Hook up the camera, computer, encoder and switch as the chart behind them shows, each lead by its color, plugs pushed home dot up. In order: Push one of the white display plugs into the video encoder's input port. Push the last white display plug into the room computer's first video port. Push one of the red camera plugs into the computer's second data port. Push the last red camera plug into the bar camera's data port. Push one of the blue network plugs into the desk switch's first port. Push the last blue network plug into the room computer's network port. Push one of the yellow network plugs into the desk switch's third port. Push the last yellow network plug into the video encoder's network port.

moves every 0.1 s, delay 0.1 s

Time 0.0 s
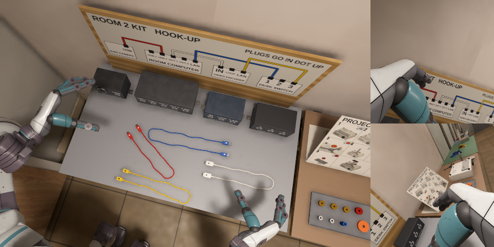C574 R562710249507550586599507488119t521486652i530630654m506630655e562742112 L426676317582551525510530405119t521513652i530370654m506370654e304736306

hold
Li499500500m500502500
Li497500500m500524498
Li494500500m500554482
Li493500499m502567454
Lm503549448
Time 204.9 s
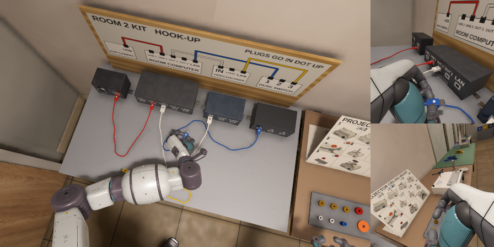C574 R620722218503569572600503492014t524534633i526582635m509554593e565762098 L497776318527578556589502454003t525462634i527432637m509444578e397731240

L494505527499481502500e536512506
L494507527499482502500e535511505
L496507527499485502500e536513501
L499509525499490501500e532514496
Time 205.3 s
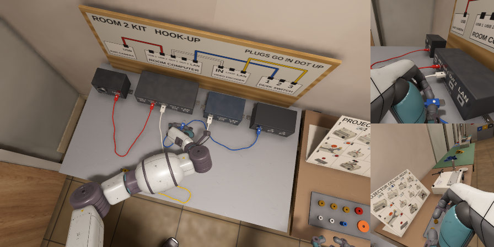C574 R620722218503569572600503492014t524534633i526582635m509554593e565762098 L494778331508580559598504481003t525462634i527432637m509444578e415737243

L501513522499494501500
L502512518
L503509514501499500500
L502507507
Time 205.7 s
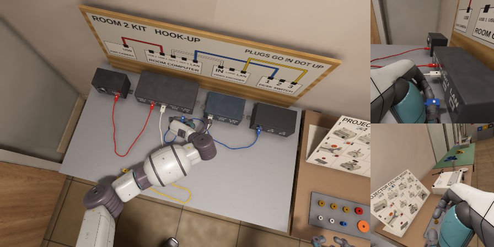C574 R620722218503569572600503492014t524534633i526582635m509554593e565762098 L494783339504581559599504487003t525462634i527432637m509444578e423740243

Lt502476488i505523484m500499499
Lt502480490i504519487m500499498
Lt501484493i503516490
Lt501485494i503514491
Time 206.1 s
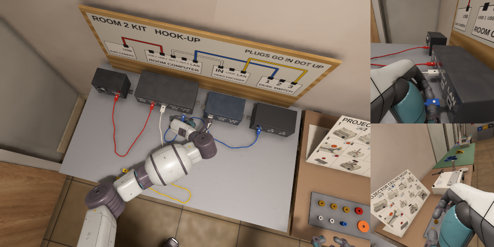C574 R619722218503569572600503492014t524534633i526582635m509554593e565762098 L494784339504580559599504487004t525462634i528432637m509444577e424740243

Lm500500501
hold
hold
hold
L502499501502500501500
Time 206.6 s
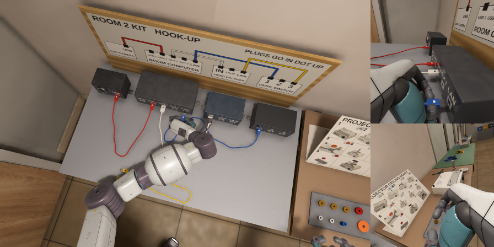C574 R620722218503569572600503492014t524534633i526582635m509554593e565762098 L495784339505580559599504487004t525463634i527432637m509443578e423740243

L503498503504500502500
L503498503
L502499503
L501500502
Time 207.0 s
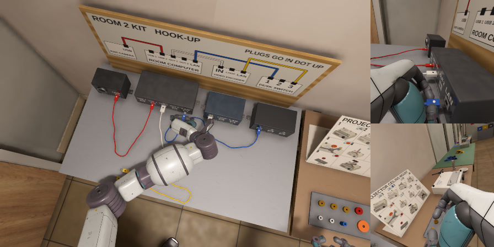C574 R620722218503569572600503492014t524534633i526582635m509554593e565762098 L496783340503578562599507487004t525463634i527432637m509443578e425740243

hold
hold
L499501501503501500500
L499502502504501499500e498506493
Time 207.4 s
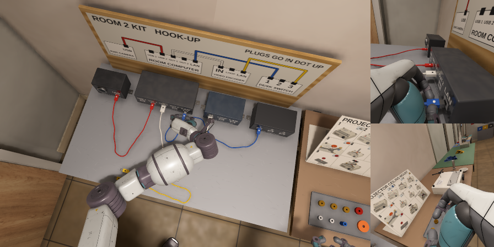C574 R620722218503569572600503492014t524534633i526582635m509554593e565762098 L495783341503577563599507487004t525463634i527432637m509443578e425740243

L500502502e502508491
L501500503e505507493
L501498506501500500500e505502497
L501501505
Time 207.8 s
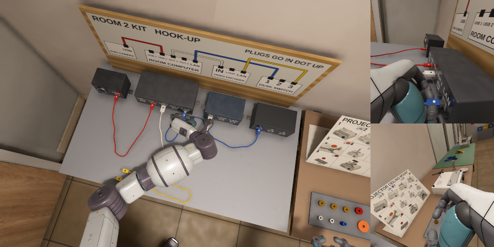C574 R619722218503569572600503492014t524534633i526582635m509554593e565763099 L496783342504576565599506486004t525463634i527432637m509443578e426742241

L501500503m500501501
Lt503483493i504517490
Lt503480491i504519488
Lt503478489i504521486
Lt504475487i506524483
L501500503t504472485i506526481
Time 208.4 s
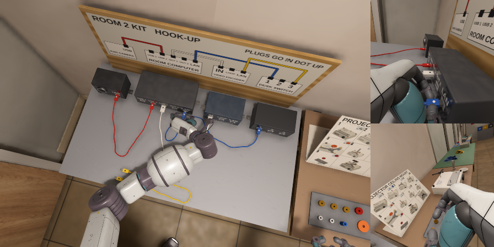C574 R619722218503569572600503492014t524534633i526582635m509554593e565762098 L496783343504576565599506486003t525462634i528432637m509444579e426743240

L501500505500499500500
L501500506
L502500506500499500500
L502501507
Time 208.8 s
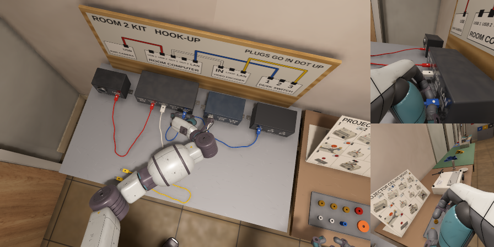C574 R619722217503569572600503492014t524534633i526582635m509554593e565762098 L496783344504576565599506487003t524462634i527432637m509444579e428742241

L502501507
L501501507
L501502507
hold
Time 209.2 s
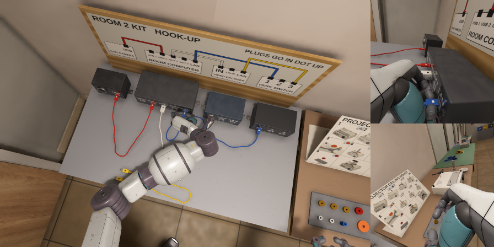C574 R619722218503569572600503492014t524534633i526582635m509554593e565762098 L496783345504576565599506487003t523462634i527432637m509444579e429742241

hold
Lt504473486
hold
hold
L501502508
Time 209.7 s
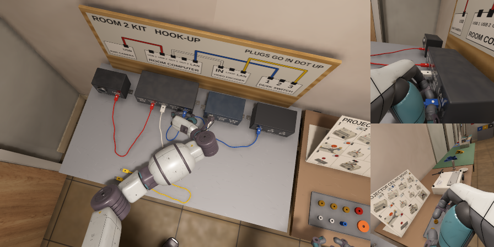C574 R619722217503569572600503492014t524534633i526582635m509554593e565762098 L496783345504576565599506487003t523462634i527432637m509444579e429742241

L501502509
L501502510
L501502511
L501502511
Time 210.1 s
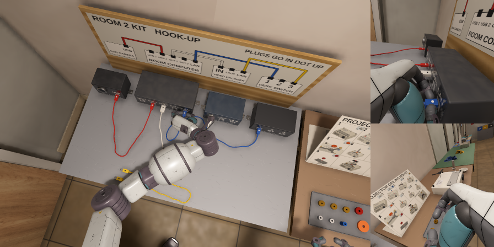C574 R619722217503569572600503492014t524534633i526582635m509554593e565762098 L497783345504576565599506487003t523462634i527432637m509444579e429742241

L500502502500500500500
hold
hold
hold
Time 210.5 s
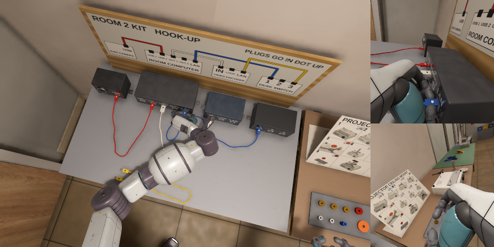C574 R619722218503569572600503492014t524534633i526582635m509554593e565762098 L497783345505576565599505487003t522462634i527432637m509444579e429742241

hold
hold
L499502502500500501500
L499502501t503480491i504520487
L499502500t501493497i501507496
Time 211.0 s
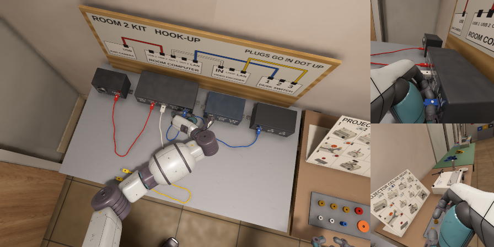C574 R620722218503569572600503492014t524534633i526582635m509554593e565762098 L497783345504575565599505487003t522462634i528432637m509444579e429742241

Lt500501500i499500500
Li500499500
Lt500501500i500499500
Lt500501500i500499500
Lt500503500i500498500
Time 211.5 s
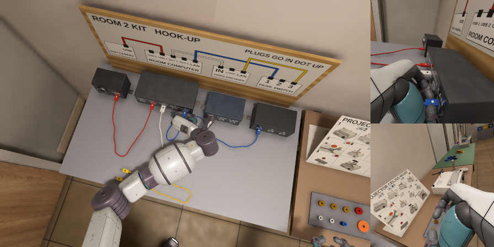C574 R619722218503569572600503492014t524534633i526582635m509554593e565762098 L497783345504576565599506487006t523463634i527430638m509444579e429743241

hold
L499500500
L498500494t500499500i500499499m500501504
L498500488t501497500i500496498m500501508
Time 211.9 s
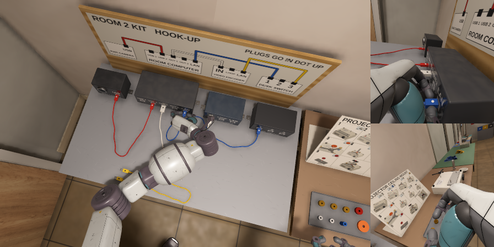C574 R619722218503569572600503492014t524534633i526582635m509554593e565762098 L496783345504576565599506487009t522466634i527429638m509444579e429743241

L497501485t501495500i499497498m500502509e497508488
L497500487t501495500m500500509e500512484
L498502491e502509488
Lt501497500e502504495
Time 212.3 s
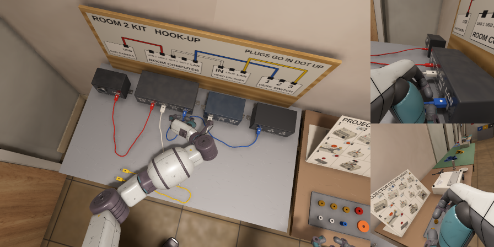C574 R619722218503569572600503492014t524534633i526582635m509554593e565762098 L495784339504576565599506487005t523462634i527425636m509446590e427746235

Lm500500502
Li500502500m500500502
Lt500495500i501505500
Li501505500
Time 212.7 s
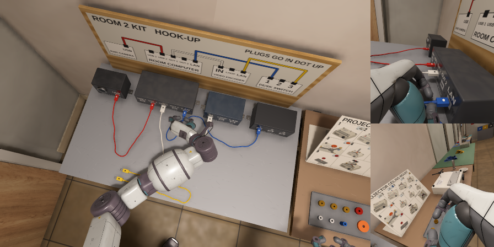C574 R620722218503569572600503492014t524534633i526582635m509554593e565762098 L495784339504576565599506487003t524459634i527426636m509446592e427747235

Lt500495500i501505500
Lt500500499i500505500
L499500500t500501499i500505500
Li500505499
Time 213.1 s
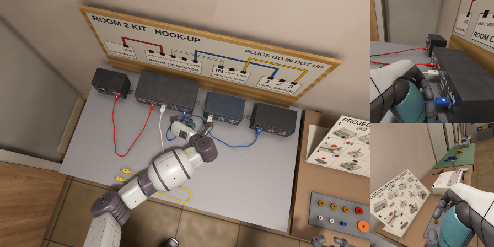C574 R620722218503569572600503492014t524534633i526582635m509554593e565762098 L495784339504576565599506487000t524457634i527433636m509446593e428747235

L500500502i501505498
L501500504t501494498m500500499
L502500505m500500497
L502500506t501493498m500500496
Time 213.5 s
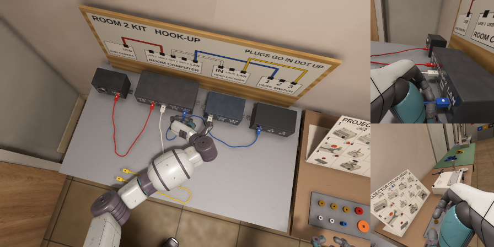C574 R619722218503569572600503492014t524534633i526582635m509554593e565762098 L495784340504576565599506487000t523457633i528436635m509446592e428746235

L502500508i501504498m500500496
L501500509t502493498i501505498m500500496
L501500510t502493497i501506497
hold
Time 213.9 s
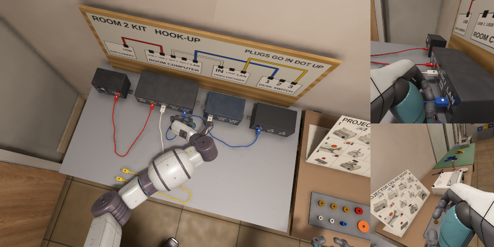C574 R619721217503569572600503492014t524534633i526582635m509554593e565762098 L495784340504576565599506487000t523456633i528434635m509446587e428746235

Lt502492497i501507497m500500498
hold
Lt502491497i501508497m500500498
Lt502491496i502509496m500500498
L501500509
L500500506t502490495i502510495m500500498
L499500504
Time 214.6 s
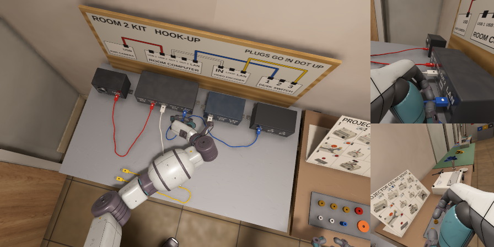C574 R619721217503569572600503492014t524534633i526582635m509554593e565762098 L495784340504575566599506487000t523456633i528435635m509445583e428747235

L499500501t502488495i501510495m500499498
L499500498
Lt503487494i502511494
L499501499
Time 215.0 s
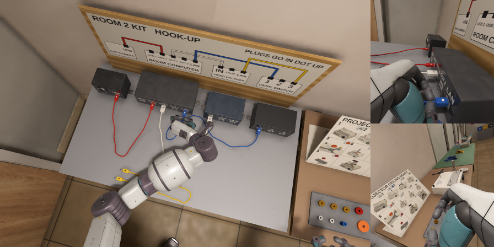C574 R620722218503569572600503492014t524534633i526582635m509554593e565762098 L495784339504576565599506487000t523455633i528435635m509445581e428747235

L499500499t503486493i502512493m500500499
Lt502485493i500513492m500500498
hold
L500500502
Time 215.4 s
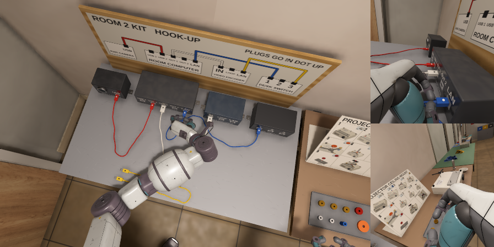C574 R620722218503569572600503492014t524534633i526582635m509554593e565762098 L495784339504576565599506487000t523455634i528436635m509444580e428747235

L500500505
L500500507
L501500508
L501501508
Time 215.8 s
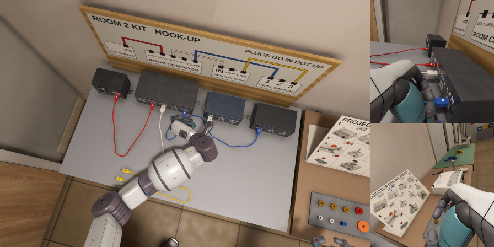C574 R619722217503569572600503492014t524534633i526582635m509554593e565762098 L495784340504576565599506487000t522455633i528436635m509444579e428747235

L500500507500499500500
L499500504
L499501501
L499501500
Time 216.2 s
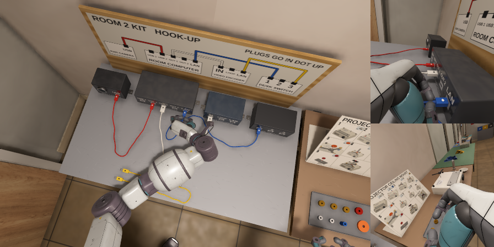C574 R620722218503569572600503492014t524534633i526582635m509554593e565762098 L495784340504576565599506488000t523455634i528436635m509444579e428747235

hold
hold
hold
Lt503486493i502511493
Lt503493496i501502497m500501505
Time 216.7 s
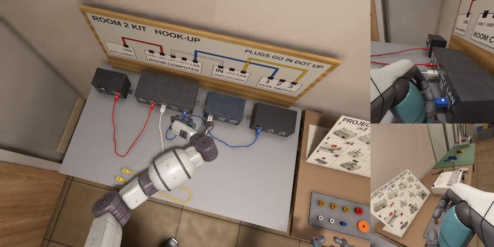C574 R620722218503569572600503492014t524534633i526582635m509554593e565762098 L495784339503576565599506488000t523456634i528436635m509444579e429747235

Lt502500499i499493500m499499509
Lt501503499i497489500m499501512
Lt501504500i497489501m500500509
Lm500501505
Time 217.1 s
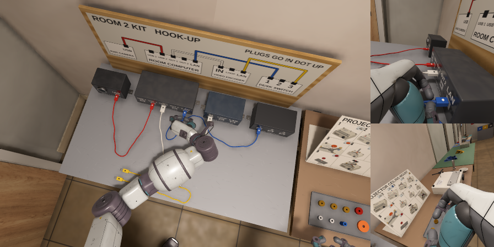C574 R620722218503569572600503492014t524534633i526582635m509554593e565762098 L495784340503576565599506488000t524457633i527428635m508445590e429747235

Lt501502500i500498500m500500502
Lt500500501i500501500
R495502501500498500500 L500497499i500501500m500500501e497498503
R485505503500495500500 L499490497t500499500e497500500
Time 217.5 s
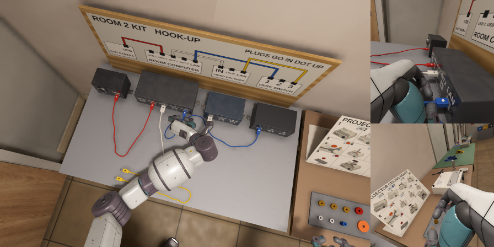C574 R619722218503569572600503492014t524534633i526582635m509554593e565762098 L495784340503576565599506488004t524459633i527424635m508446593e428747235

R474510506500492500500 L499482494500502500500t500503500i500496500e495502496
R464513509499489499500 L500476490500504500500t500507500i499493500e489500496
R457516510499487499500 L501473488500508500500
R454517511500486500500 L503472487501513499500t500504500
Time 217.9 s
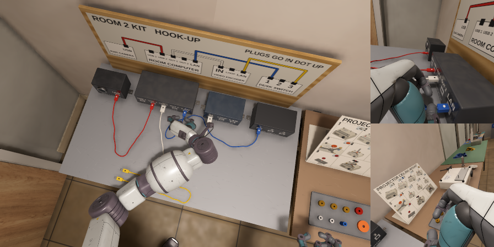C574 R607727221495570571600502505014t524534633i526582635m509554593e562763094 L495776336506576565599506484010t524463633i526420635m508446593e426747234

R453519511500485500500 L505473486501516498500
R453518511500485500500e495500484 L505471486501517498500e466489501
R454518511499485500500 L506471486500517499500e465486503
R455518511499485500500 L506472486500518499500e466484503
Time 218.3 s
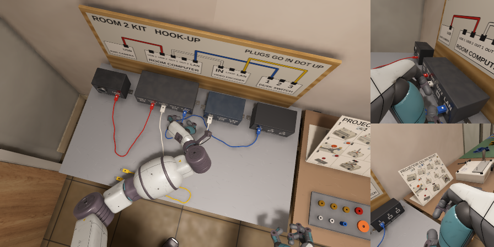C574 R584735226479571568596502528014t524534633i526582635m509554593e557764086 L498762330524575562591504459013t524466634i526417635m508446593e410742234

R455518511500485500500 L507472487500518498500e466483503
R454519511500485500500 L506473487500518498500e467482503
R453518512500485500500 L506472487500518498500e467480504
R454517512500485500500 L506471487500518498500e467478505
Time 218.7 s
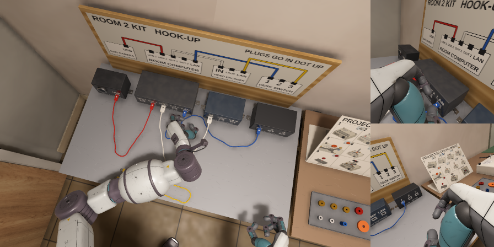C574 R564743230466571561588501548014t524534633i526582635m509554593e555764083 L502750324541574554578503437013t524466634i526417635m508446593e396735235

R455518512500485500500 L506472487500518498500e468476505
R455517512499485500500 L506472487500518498500e469474506
R460515510500487500500 L507471488500518497500e470471507
R469512508500490500500 L506473488499519498500
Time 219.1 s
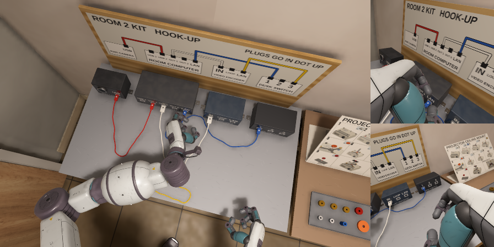C574 R546749234456572553577501563014t524534633i526582635m509554593e556764084 L504739319554572544562502421013t524466634i526417635m508446593e387727237

R480508505500493500500 L506471489499518498500
L506472488499518498500
R498501500 L506476490499516498500
R500500500 L505480492500513498500
